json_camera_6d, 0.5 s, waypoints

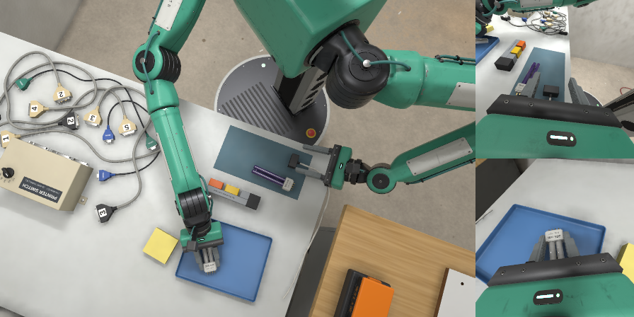R -81 299 926, 17 89 43, -98 21 -4, 36. L 187 1 920, -88 -24 41, 33 -93 18, 60. Camera 986, 0 -19 -98
{"right": {"position": [-0.081, 0.299, 0.926], "rotation": [0.127, 0.413, -0.902, -0.977, 0.207, -0.042], "gripper": 0.036}, "left": {"position": [0.187, 0.001, 0.920], "rotation": [-0.338, -0.296, -0.894, 0.332, -0.926, 0.181], "gripper": 0.060}}

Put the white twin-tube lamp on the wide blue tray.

{"right": {"position": [-0.081, 0.299, 0.927], "rotation": [0.126, 0.410, -0.903, -0.976, 0.214, -0.039], "gripper": 0.056}, "left": {"position": [0.187, 0.002, 0.920], "rotation": [-0.338, -0.296, -0.894, 0.333, -0.925, 0.181], "gripper": 0.060}}
